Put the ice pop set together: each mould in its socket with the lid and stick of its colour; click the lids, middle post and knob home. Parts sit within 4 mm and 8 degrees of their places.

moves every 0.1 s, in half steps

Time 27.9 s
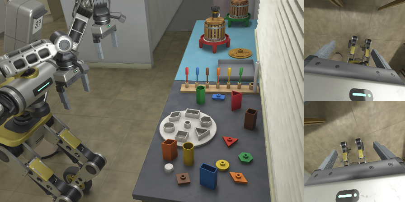C534 R421636467501600500461501408110e359594432 L443623534500600500461500408110e413588597

hold
B504500503
B514500510
B527500519
B540501528
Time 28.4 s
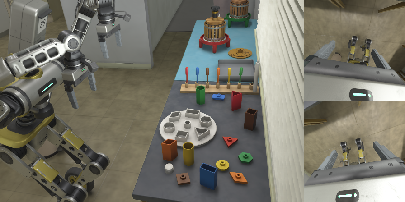C534 R427636468501600500464501407110e367594430 L447622535500600500464500407110e417588597

B550502535
B557502540
L502500501 B561502543
R502500501 B562502544
B560503542
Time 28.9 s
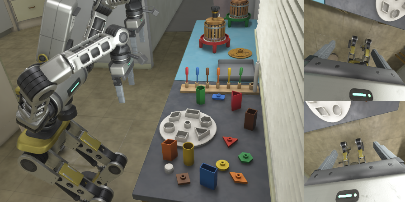C534 R470636472500600501479501402110e411594425 L478623542500600500480500402110e435588597

B554502537
B544502531
B533501524
B520500515
R497500497 L498500499 B509500505
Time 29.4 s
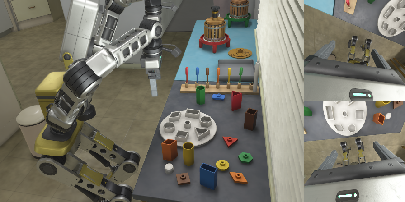C534 R493637478500600501489501401110e443594426 L494623548500600500489500401110e448588600

B509500493
B521500481
B537499470
B550498461
B557498455
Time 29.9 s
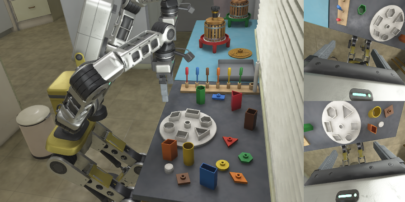C534 R505636466501600500479501402110e449594420 L514623535500600500479500402110e469588593

B559498453
L501500498 B556498456
B548498462
B536498471
L496498502 B522499482
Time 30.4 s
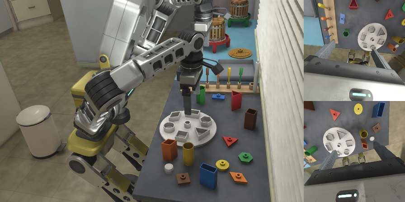C534 R522637446500600501465501406110e461594408 L541623514500600500465500406110e507588576

R497498503 L495498503
hold
hold
hold
hold
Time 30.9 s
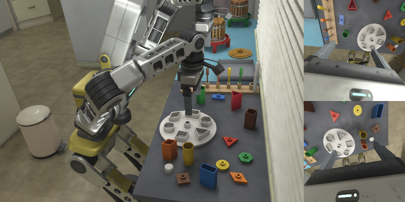C534 R522637446501600501465501406110e462594408 L541623513500600500465500406110e509588575

hold
R521508510497504495460 L499516507500508500460e512514513
R543516521495508488460 L499536513500514500460e526528528
R563524534493510486460 L500554521500516500460e535542539
R577530540493510486476 L497564524500518500484e531544543
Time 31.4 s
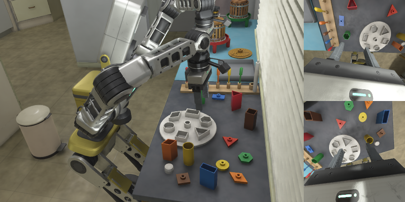C534 R532640451508600496459500409055e467594412 L541631517500600500456500410055e514594580

R584534544493508486500 L497570524500518500500e520540541
R584534544495508485500 L497570524500518500500e511534539
R582536542495510485500 L496570526500518500500e508534536
R582536542492510485500 L498570527500516500500e508536536
R582538542492508485500 L499570526500516500500e509536532
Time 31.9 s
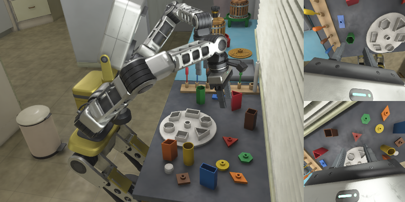C534 R555650463520597489452500412053e482597428 L540650524500600500442500419055e518604591

R581538541492508485500 L499570523500518500500e508536531
R579540540492510485500 L497570521500518500500e508536528
R579542540492510485500 L497568521500518500500e506534524
R578546541493508486500 L498556514500516500500
R572548536492508488500e546572566 L501540508500512500500
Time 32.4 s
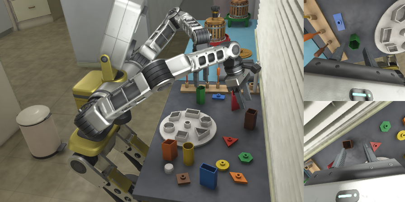C534 R576662474530593480445500417053e496608447 L540668528501600500429500429055e520613598

R554544526492508488500e536566547 L500522506
R532538515494508489500e523546525 L499506502500502500500
R516522506495504493500
hold
hold
hold
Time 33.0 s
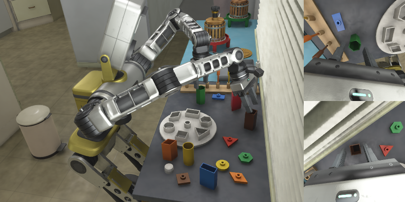C534 R582668477535590474441500419053e501619455 L539669529501600500428500430055e520615598

hold
R501514498501502498500
R501530496501504498500
R500550497e510522485
R500560500500502500500e513530485
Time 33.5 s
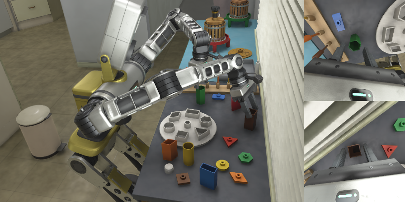C534 R582676476535590474440500420053e502621453 L539669529501600500428500430055e520615598

R500544500
R500520500
R500506500
hold
R500500500500500500477
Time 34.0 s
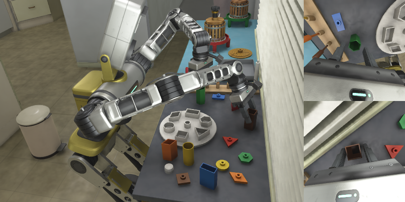C534 R583681476535590474439500421053e503624452 L540669529501600500428500430055e520614598

hold
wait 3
R500498500500500500495
hold
hold
hold
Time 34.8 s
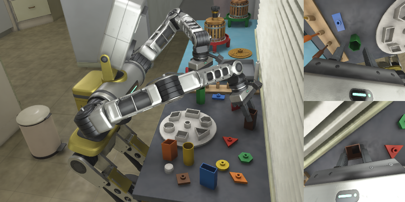C534 R582680476535590474439500421034e503624452 L540669529501600500428500430055e520614598

R495478496500498500500
R485456487500494500500
R459450467500492500500 L500500500
R434456454500492500500
R417462449500492500500
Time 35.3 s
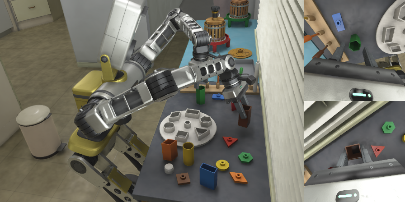C534 R572670469537590476444501417034e498613440 L540669529501600500428500430055e520614598

R407470451502492501500
R404478459500492503500
R401484464499492502500
R398488475499492502500e432462441
R393492483500492503500e433466449
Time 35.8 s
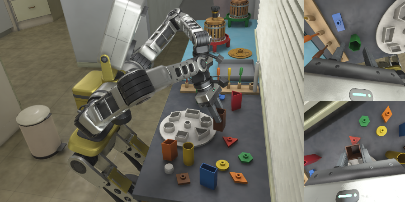C534 R546665460539590479451501413034e481600419 L540669529500600500428500430055e520615599

R392496493500492503500e437474456
R394500503500490500500e444480464
R394506512499490502500e450482475
R399512518500492503500e459484486
R423522518500494503500e477490496
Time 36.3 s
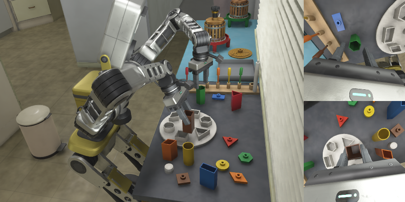C534 R520665461540590482458500409034e466595410 L540669529501600500428500430055e520615598

R451526513500494500500e493496499
R475520507e500498500
hold
hold
hold
R502504501500498503500 L497514500500500503500
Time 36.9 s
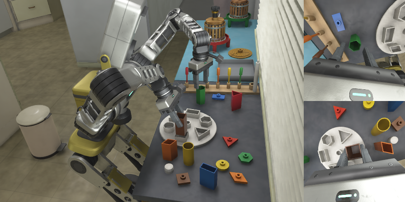C534 R513669463541590483461501408034e465594410 L540669529501600500428500430055e520615598

R502508501499498504500 L497530500
R502514501 L499548502
R500516500 L499554502
R500522500 L500540500
R500526500 L498520499500500500477
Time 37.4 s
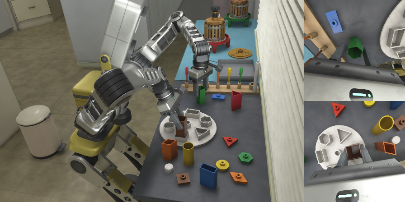C534 R514673463539590483461499408034e468595411 L539680529499600500428500430055e522618599

R500524500 L500506500
R500518500
R498510499
hold
hold
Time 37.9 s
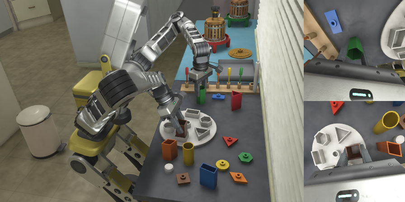C534 R514677463540590483462500408034e470596412 L539681529499600500428500430037e523619599

hold
hold
R500502500499500502519 L500484497500504500500
R500500500 L500466494500510500500
R500484500 L500456479500516500500
R500466500 L499452459500520500500
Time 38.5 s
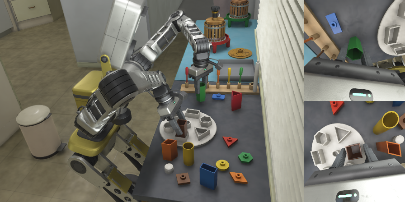C534 R513677463539590483462499408053e469596412 L539676528499600500425500434037e523616597

R500448497503504503500e471488491 L498458445500524500500
R499440492503506508503e468492485 L498468438500524500500
R501446474507508514500e471504472 L500476433500524500500
R504460456510512519500 L499480431500524500500
R506476441511514520500 L498484429498524499500
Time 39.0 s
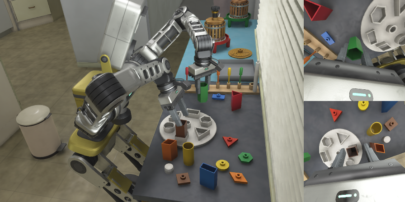C534 R514662458529594485456500410056e462596405 L539666510499600501411500454037e528608581

R505490436511514520500 L497490431497522500500
R507500434510514519500 L498494429499522502500e514488432
R508510436510512519500 L498498429500524500500e511490430
R507522440511512520500 L499506431500524500500e512496431
R505532446513514519500 L498514435500524500500
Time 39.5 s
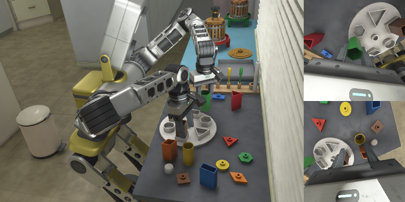C534 R516663441509599494445500416056e459605394 L538665491499600501403499475037e532606562

R502534464511512515500 L499520452498520499500
R499530483508510512500 L500524473498516499500
R500516494503506508500 L499516492500510500500
L500506497500504500500
R500500500 L500500500
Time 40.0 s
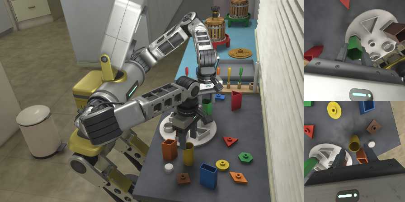C534 R516669435499600500439499421056e460610391 L538670484499600501401500487037e534608555

hold
hold
hold
R499514502501500498500 L500504500
R499530502503502497500 L500508500
R500546500e504512495 L500512500
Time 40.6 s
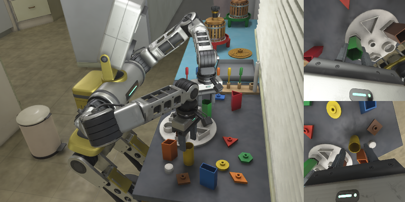C534 R516672436500600500439500421056e460611390 L538670484500600501401500487037e534608555

R500554500e510512498 L499514502
R500540500 L499522502
R500520500500500500477 L500526500
L500524500
L500518500
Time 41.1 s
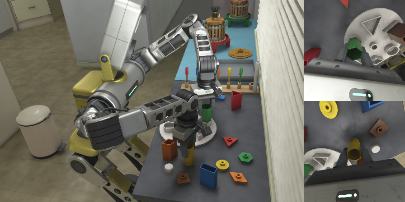C534 R516681436500600500438501421038e461613390 L538675484500600501401500487037e536610555

L500510500
R500502500500500500495
hold
hold
R500478500 L500502500500500500519
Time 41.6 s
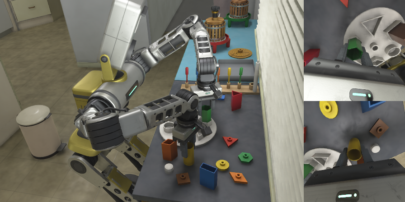C534 R516680436500600500438500421038e461613390 L538677484500600501401500487037e536611555

R499450502 L500498500
R498424509 L500478500
R496410517e489464519 L503452500e487480502
R487408536e494456529 L510430506500504500500e482474508
R480416554e498456533 L522420517500508500503e484478515
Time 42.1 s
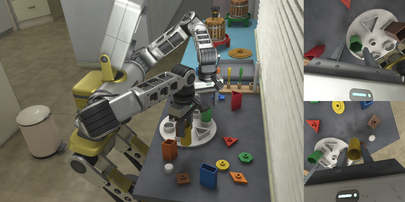C534 R514661440501600500438501421038e458606394 L539668484500600501401500488056e534607556

R475434568e504458538 L545434534500510500500e492492528
R472452581e509460542 L564458548500512500500e501506535
R469472590e513464546 L576480556500514500500e506516539
R467490593e519466548 L579496558500514500500e508522536
R468514592e522472548 L581510557500512500500e511526533
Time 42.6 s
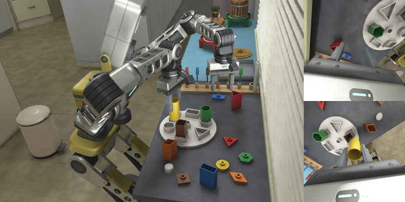C534 R505650464501600500438500421038e461595406 L558658499499600500400499501059e534609565

R471536586e527480548 L579520555500512500500e509528529
R477560570e531490540 L575532554501512498500e509530526
R481576552e533498532 L570540550500512497500e512530523
R489572531e530504521 L551542536498512499500e508528518
R497556513e521508510 L530538521500510500500
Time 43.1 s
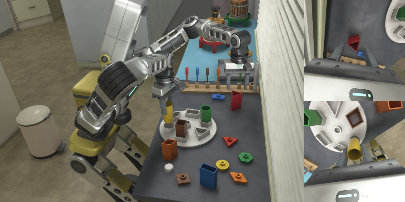C534 R500667479500600500438500421038e469593416 L575667511499600500401499512059e537617572

R499530502 L512524508
L503508503
hold
hold
hold
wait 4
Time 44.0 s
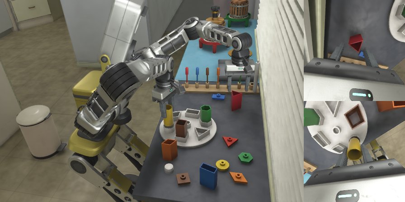C534 R500669479500600501438501421038e470593416 L576669512500600500401500513059e537619572

R500506500 L498514499498502499500
R503510500499498502500 L498528499
R503514500 L499546502
R500516500 L500554500
R500522500 L500542500
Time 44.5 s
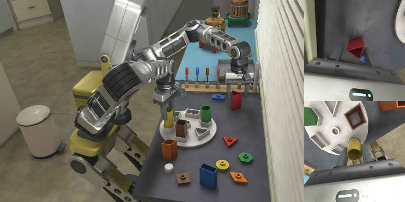C534 R501672479500600500439500421038e472594417 L576679512500600500401500514059e538622574

R500526500 L500520500500500500477
R500524500
R500518500
R500510500 L500500500
R500504500
hold
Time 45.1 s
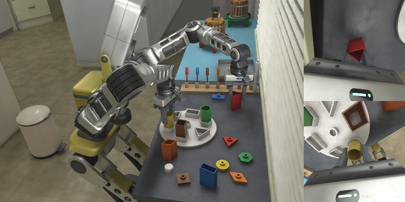C534 R501677479500600500439500421038e474596417 L576681512500600500401500514041e539624574

hold
hold
hold
R500500500
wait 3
R500500500500500500518 L500482497500498500500
R500496500 L498464490500496500500
R500476500 L496456468500494500500
R501454498 L496460444500494500500
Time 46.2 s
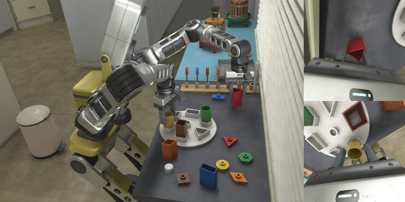C534 R501675479500600500439500421056e474595417 L575675509500600499401500511041e539621571

R507432482 L492466430500494500500
R514424462500500500486e462494470 L488474426500492500500e502480433
R525438437500498500500e463504457 L481478425500492500500e498480435
R532462417e468518448 L475480428500492500500e496484438
R537480405500498500500 L468484430500492500500
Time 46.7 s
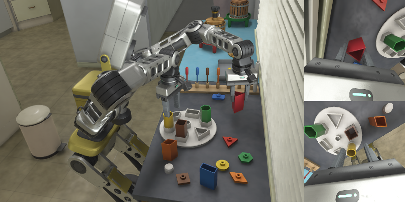C534 R506659466500600500440500420056e465596407 L571667489500600500400500504041e539617553

R539490404 L460486433500492500500
R540498402498498499500 L450488438498494499500
R540502402e482530463 L444492446498494499500
R539508404499498502500e485528468 L437494453500492500500
R540512405e490528472 L432496462499492502500
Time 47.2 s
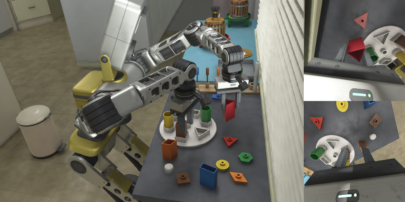C534 R516658440500600500441500419042e460605395 L557665473501600500400501497041e537614542

R540516405498498499500e494530473 L428500470499494502500e486480485
R539520407498498499500e494530476 L423504476500494500500e485478487
R536528407500498500500e499528480 L422508483500492500500e488482490
R535534414500498500500 L427514487499492502500e491488492
R528536434498498499500 L446520492500494503500
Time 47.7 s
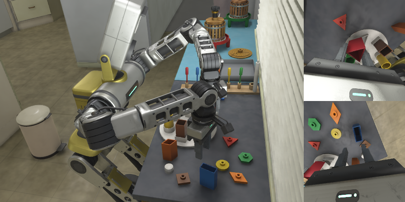C534 R526665415499600501443500418042e459613389 L537666467501600499400501490041e533609539

R517534459498498499500 L466522497502494501500
R509520481 L483514501
hold
L500500500
hold
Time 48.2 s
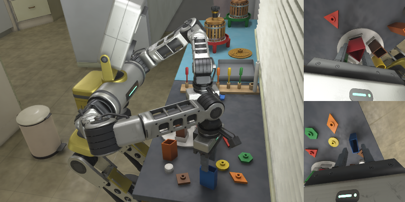C534 R529669409500600500443500418042e460616388 L532669467500600500401500487041e533609539

hold
hold
L502500501
L503500500
hold
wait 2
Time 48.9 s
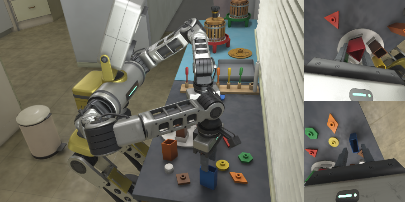C534 R529669409500600500443500418042e460616388 L533669466500600500401500488041e533609538

R500514500 L499504502
R500530497500502500500 L497508500
R500548497 L500512500
R500556500 L500516500
R500542500 L500522500
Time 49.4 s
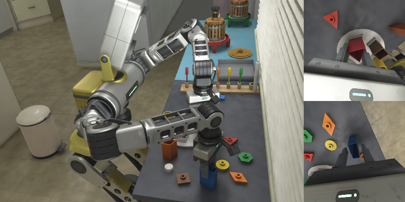C534 R529677409500600500443500418042e460619386 L533671467500600500401500488041e534610538

R500520500500500500477 L500526500
L499524502
L500518500
L500510500
R500502500500500500495 L500504500
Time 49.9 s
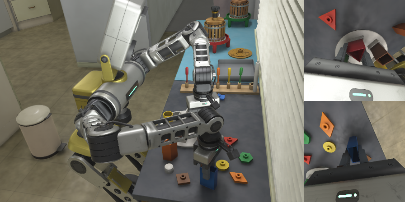C534 R529681409500600500443500418023e461620386 L532677467500600500401500488041e535612538

hold
hold
L500502500500500500519
hold
hold
hold
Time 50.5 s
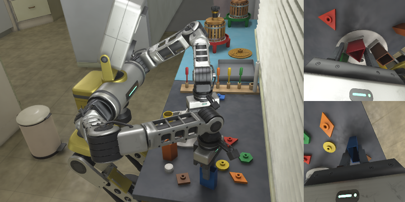C534 R529681409500600500443500418023e461620386 L532677467500600500401500488060e535612538

R500488503 L500486500
R499466510500498500500 L500464500e489480504
R499444528500496500500 L502440507
R498436557500494500500e510462525 L507422519
R498436578500494500500e516456533 L519434543500500500476
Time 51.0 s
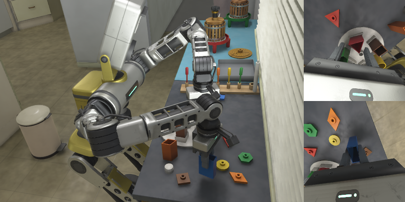C534 R529671415500600500445500417023e462615389 L533666468500600500401500488060e533608541

R496440590500494500500 L531468572
R498446594500494500500 L539496589
R500452595500494500500 L541512596e508512592
R498456597500496500500 L541518596e504516590
R497460598500496500500 L541522594e501524588
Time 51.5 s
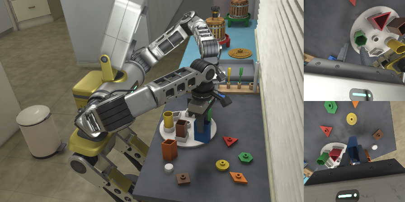C534 R528656440500600500449500414023e469605400 L543663491500600499401500487036e534609563

R499464599500494500500 L541526594e496528584
R499468599502494501500 L539530592e491530580
R497474601502494501500 L539532589e488534577
R497480604501494498500 L539534589e487538573
R498486606501494498500 L539540589e482540569
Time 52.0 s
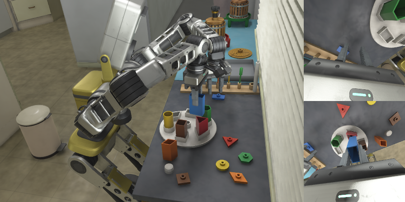C534 R527648468500600500454500411023e477598417 L554672516500600499401500488036e532618585

R496496605500494500500 L536546587e479540564
R497514601500496500500 L531546572
R498532597501496498500e530500569 L520542547
R499556581501494498500e530508557 L510532525
R500580558500494500500e531520538 L504516511
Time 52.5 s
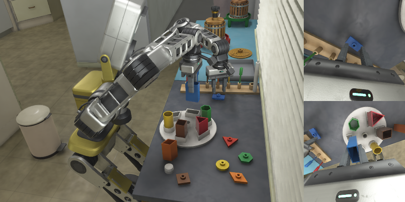C534 R527654495500600499458500409023e485597436 L560683533500600500401500488036e528627597

R500584534502494501500e528526519 L502502501
R499570513e519522506
R499544502501496498500
R500518500
R500502500500500500500
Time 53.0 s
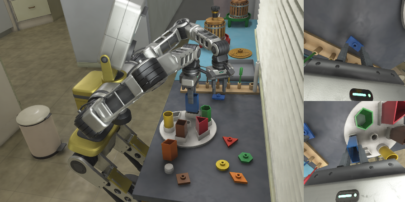C534 R526670499500600500462500407023e490602438 L560683533500600500401500488036e528627597

hold
hold
R501502498 L500514500
R501506498 L499526502
R501512498 L499522502
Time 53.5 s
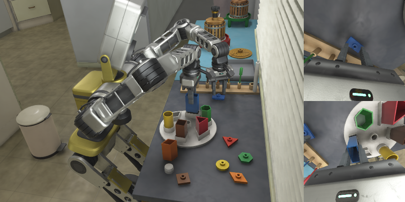C534 R527670499500600500462500408023e490602438 L560686533500600500401500488036e528628597

R501516498 L498512499
R500522500 L500510500
R500526500 L500510500502500501473
R500524500
R500518500
